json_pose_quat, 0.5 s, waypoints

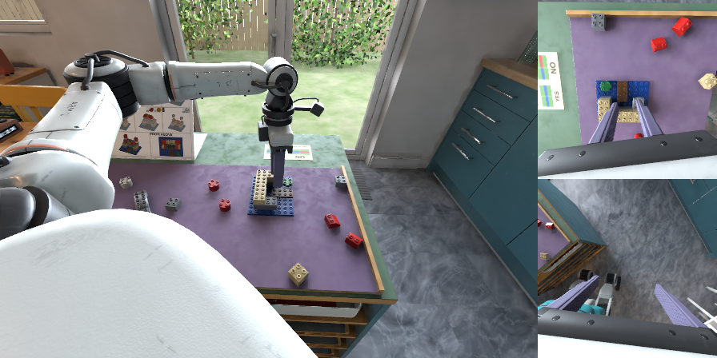R 360 -270 347, 0 0 -100, 0 -100 0, 128. L 462 403 98, 1 0 -100, -58 -82 -1, 41. Base. Head 48 41. Camera 126 62 503, 51 56 -66, 74 -67 0
{"right": {"position": [0.360, -0.270, 0.347], "rotation": [0.001, -1.000, 0.000, 0.000], "gripper": 0.128}, "left": {"position": [0.462, 0.403, 0.098], "rotation": [0.004, -0.953, 0.304, -0.004], "gripper": 0.041}, "base": [0.000, 0.000, 0.000], "head": [0.837, 0.715]}

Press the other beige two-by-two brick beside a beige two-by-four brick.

{"left": {"position": [0.364, 0.245, 0.082], "rotation": [-0.001, -0.999, 0.042, 0.001]}, "head": [0.836, 0.715]}
